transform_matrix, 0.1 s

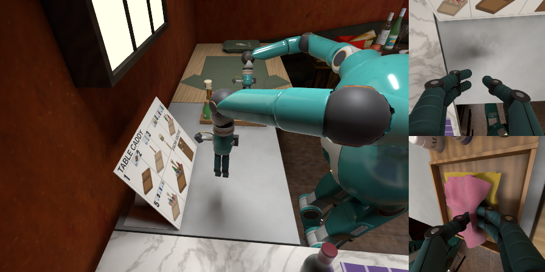R 411 -431 60, -1 44 -90, 2 -90 -44, 1, tips 0 -15 145, 12 3 146, -12 2 147. L 506 194 178, -1 0 -100, -10 -99 0, 18, tips 0 18 146, 12 -17 146, -12 -17 146. Base. Camera 484 719 711, 11 -78 -61, -99 -11 -4
right matrix: 1.000 0.018 -0.014 0.411 0.022 -0.900 0.436 -0.431 -0.004 -0.436 -0.900 0.060; gripper: 0.001; thumb: 0.000 -0.015 0.145; index: 0.012 0.003 0.146; middle: -0.012 0.002 0.147
left matrix: 0.995 -0.102 -0.010 0.506 -0.102 -0.995 -0.002 0.194 -0.010 0.003 -1.000 0.178; gripper: 0.018; thumb: 0.000 0.018 0.146; index: 0.012 -0.017 0.146; middle: -0.012 -0.017 0.146
base: 0.000 0.000 0.000

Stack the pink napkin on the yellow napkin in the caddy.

right matrix: 1.000 0.018 -0.014 0.411 0.022 -0.900 0.435 -0.433 -0.004 -0.435 -0.900 0.059; gripper: 0.000; thumb: 0.000 -0.002 0.139; index: 0.012 -0.007 0.142; middle: -0.012 -0.009 0.141
left thumb: 0.000 0.019 0.146
